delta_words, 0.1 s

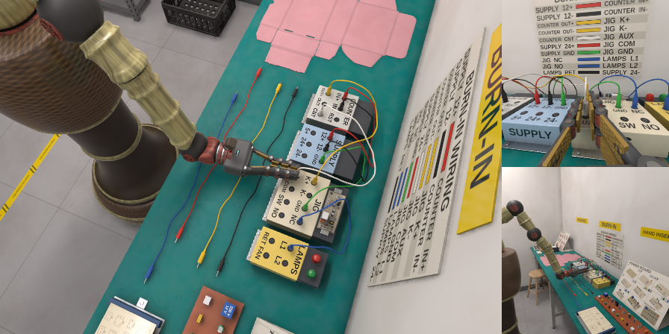R 74 810 330, 96 3 -26, -26 -3 -96, 10. Base. Camera 895, -4 92 39, 100 5 0

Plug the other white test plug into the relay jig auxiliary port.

R left 3 down 10 away 1 tipaway 1 tipleft 1 close 10 B500500500
